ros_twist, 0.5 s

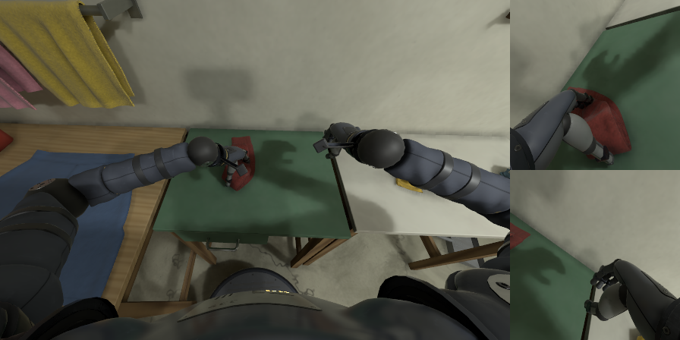R 491 -255 932, 25 -3 -97, 96 -10 26, 31, tips 15 24 124, 21 70 125, 4 70 125, -12 71 122, -27 73 110. L 499 34 820, -1 1 -100, -82 57 1, 96, tips 15 13 123, 21 -106 124, 4 -107 125, -13 -107 122, -28 -105 102. Base. Head -3 54. Camera 123 -5 1343, 59 -4 -81, -6 -100 0

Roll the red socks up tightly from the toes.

right_twist: {linear: {x: 0.000, y: 0.000, z: 0.000}, angular: {x: 0.00, y: 0.00, z: 0.00}}
right_gripper: {position: 0.031}
right_thumb: {thumb_x: 0.000, thumb_y: 0.000, thumb_z: 0.000}
right_index: {index_x: 0.000, index_y: 0.000, index_z: 0.000}
right_middle: {middle_x: 0.000, middle_y: 0.000, middle_z: 0.000}
right_ring: {ring_x: 0.000, ring_y: 0.000, ring_z: 0.000}
right_little: {little_x: 0.000, little_y: 0.000, little_z: 0.000}
left_twist: {linear: {x: -0.010, y: 0.005, z: -0.007}, angular: {x: -0.09, y: -0.10, z: 0.00}}
left_gripper: {position: 0.091}
left_thumb: {thumb_x: 0.000, thumb_y: -0.019, thumb_z: 0.005}
left_index: {index_x: 0.000, index_y: 0.011, index_z: 0.003}
left_middle: {middle_x: 0.000, middle_y: 0.005, middle_z: 0.000}
left_ring: {ring_x: 0.000, ring_y: 0.017, ring_z: -0.001}
left_little: {little_x: 0.000, little_y: 0.012, little_z: 0.006}
cmd_vel: {linear: {x: 0.000, y: 0.000}, angular: {z: 0.000}}
head: {pan: 0.00, tilt: 0.00}
